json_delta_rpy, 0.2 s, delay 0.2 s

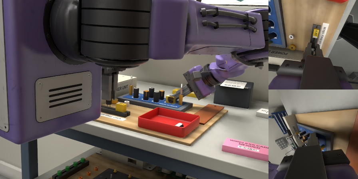R 610 -42 39, -9 78 -62, 7 -62 -78, 0. L 405 66 60, 0 0 -100, -99 -11 0, 16. Base. Camera -258 -519 288, 78 58 -23, 61 -79 5

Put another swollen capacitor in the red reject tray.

{"left": {"position": {"x": 33.6, "y": 4.1, "z": 11.0}, "grip": 0.00}}
